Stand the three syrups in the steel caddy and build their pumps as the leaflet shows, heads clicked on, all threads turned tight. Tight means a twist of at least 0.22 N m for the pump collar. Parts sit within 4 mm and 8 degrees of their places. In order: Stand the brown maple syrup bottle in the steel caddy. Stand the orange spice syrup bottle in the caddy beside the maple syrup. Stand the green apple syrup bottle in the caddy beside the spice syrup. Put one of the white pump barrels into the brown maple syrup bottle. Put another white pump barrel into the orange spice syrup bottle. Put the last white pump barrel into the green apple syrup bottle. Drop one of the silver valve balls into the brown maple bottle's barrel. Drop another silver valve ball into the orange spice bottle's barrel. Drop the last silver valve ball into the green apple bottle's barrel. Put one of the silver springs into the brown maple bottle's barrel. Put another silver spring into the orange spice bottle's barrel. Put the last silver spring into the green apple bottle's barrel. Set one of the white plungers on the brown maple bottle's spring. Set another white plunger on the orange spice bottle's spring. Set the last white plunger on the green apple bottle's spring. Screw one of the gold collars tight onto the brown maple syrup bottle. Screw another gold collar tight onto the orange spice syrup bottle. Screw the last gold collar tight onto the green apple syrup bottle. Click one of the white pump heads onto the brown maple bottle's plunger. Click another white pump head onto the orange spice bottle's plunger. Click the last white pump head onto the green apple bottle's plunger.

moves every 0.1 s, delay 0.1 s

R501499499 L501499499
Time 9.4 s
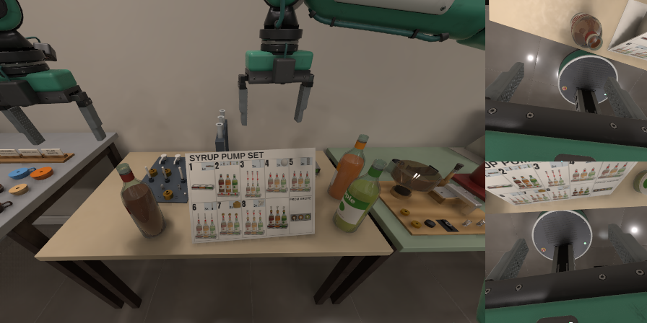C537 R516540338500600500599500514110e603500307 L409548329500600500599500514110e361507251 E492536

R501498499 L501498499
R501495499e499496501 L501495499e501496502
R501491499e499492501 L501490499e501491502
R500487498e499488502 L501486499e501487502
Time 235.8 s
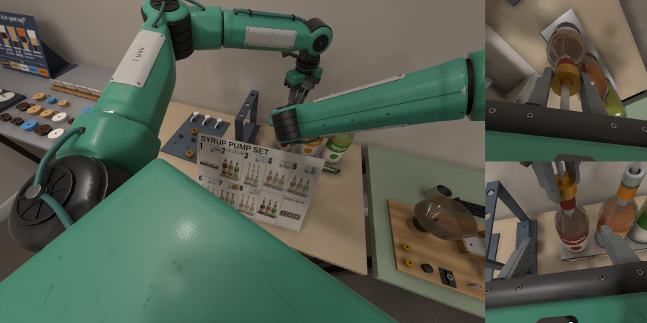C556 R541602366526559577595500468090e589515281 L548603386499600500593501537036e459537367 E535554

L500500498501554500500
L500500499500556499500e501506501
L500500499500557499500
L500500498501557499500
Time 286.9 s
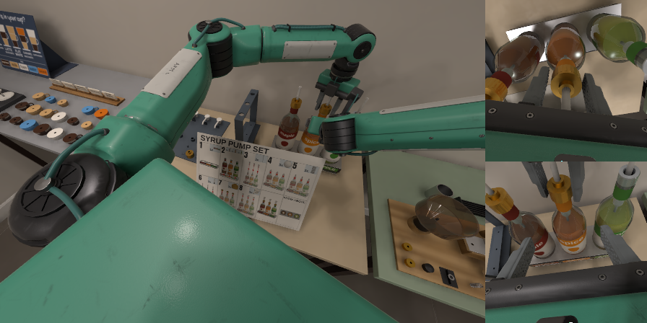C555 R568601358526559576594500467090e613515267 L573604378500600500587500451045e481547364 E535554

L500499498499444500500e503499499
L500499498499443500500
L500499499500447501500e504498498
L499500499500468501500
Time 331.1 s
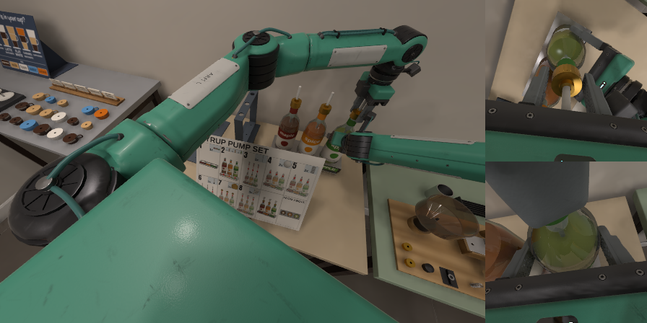C555 R600631372525563574595500467082e627545264 L598603370500600500520500402045e507548352 E535554

L499498499499444500500
L498498499499444500500
L499499499500444500500e504500498
L499499499500444500500
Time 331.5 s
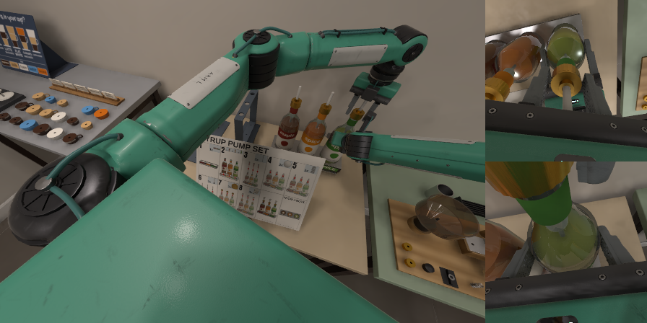C555 R600630372525563574595500467082e627545264 L598603370500600500587500451045e507548352 E535554

L499498499499443500500e505497497
L499499499499442500500
L499498499500447500500
L499499499500468500500
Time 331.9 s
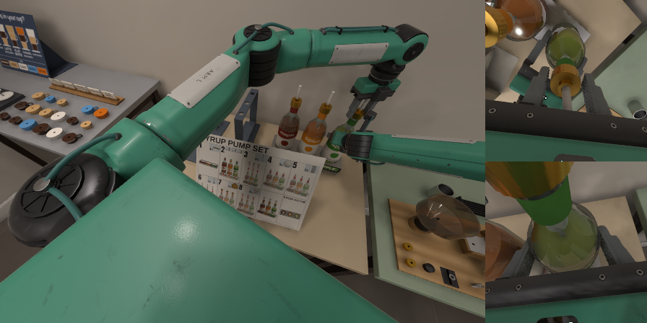C555 R600630372525563573595500467082e627544264 L598602370500600500594500535045e507546352 E535554

L498500499500489500500
hold
L499499499
L499499499500501500460
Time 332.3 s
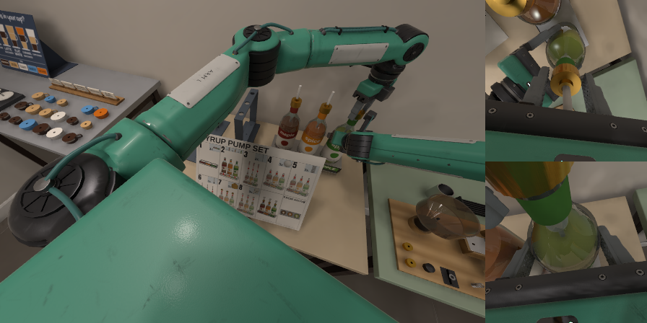C555 R600630372525563573595500467082e627544264 L598602370500600500585500552045e507546352 E535554

L499499499500500500460
L499499499500500500463
hold
L499499499500504500500
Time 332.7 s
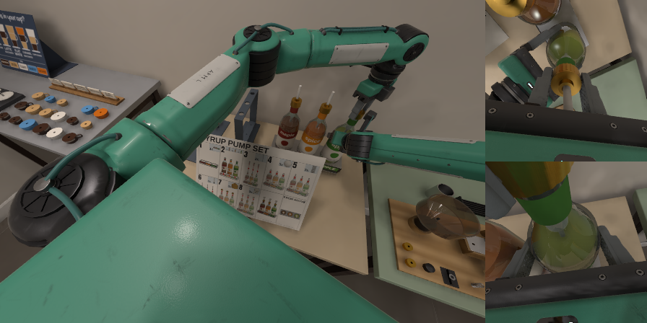C555 R600630372525563574595500467082e627544264 L598602370500600500586500552037e507546352 E535554

L499499499500524500500e504502498
L499500499500546500500
L499500499500555499500e505502498
L499500499501556499500
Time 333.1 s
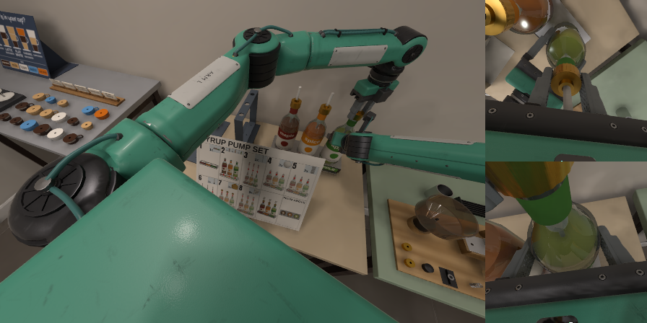C555 R600631372526563574595500467082e627545264 L598603370500600500600500508036e507547352 E535554

L500500499501557499500
L500500500501558499500e502505499
L499500500501558499500
L499500500501557499500e502503499
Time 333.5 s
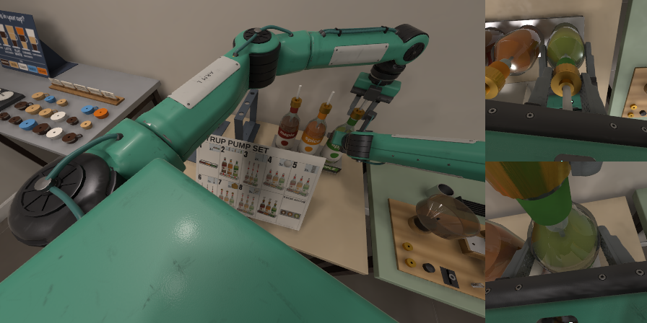C555 R600630372526563573595500467082e627545264 L598603370499600500570500429036e507548352 E535554

L499500500501557499500
L500500499500557499500e502504498
L499500500500557499500
L499500499500557498500e501503500
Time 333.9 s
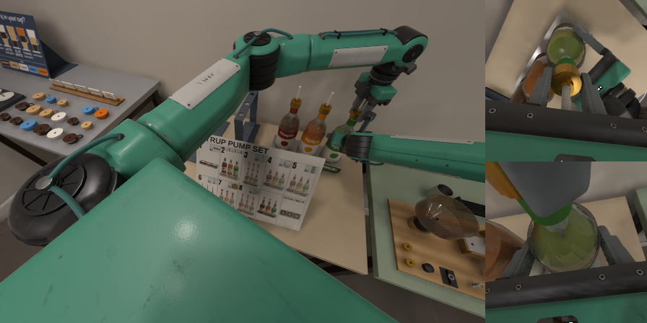C555 R600631372525563573595500467082e627545264 L598603370499600500491500400036e507549352 E535554

L499500499500557498500
L499500500500557499500
L499500500501557499500e503503499
L499500500501556499500
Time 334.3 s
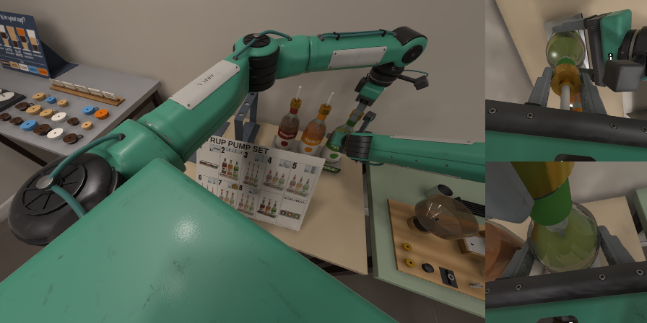C555 R600631372526563573595500467082e627545264 L598603370499600500418499443036e507550352 E535554

L500500500500556499500e502503498
L500500500500557498500
L499500499500558498500e501501499
L499500499500557498500
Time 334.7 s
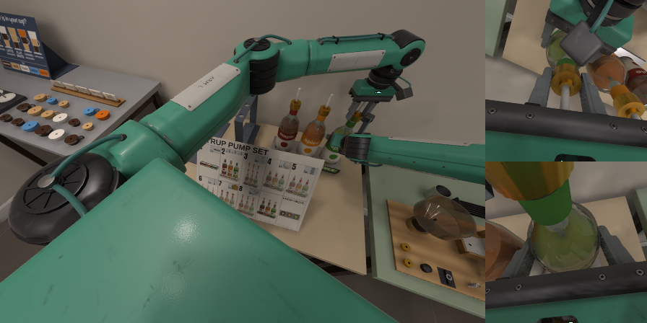C555 R600632372525563573595500467082e627547264 L598605370499600500403499525036e507551352 E535554

L500500500500557498500
L500500500500554498500e501503500
L500500499500534498500
hold
